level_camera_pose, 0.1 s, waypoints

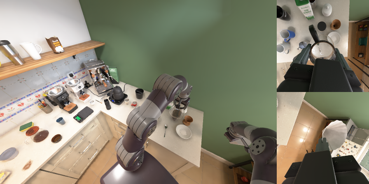R 643 668 254, 48 87 8, 86 -48 16, 3. L 330 577 481, 21 95 22, 71 0 -70, 77. Base. Head 48 42. Camera 944, 0 67 74, 100 1 0
R661667314548587508586452516003 L583644370521595522571500430077 B500500500 E500500

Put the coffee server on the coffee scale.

R660666313548587508586451515000 L581644370521595522571500430068 B489539537 E498500
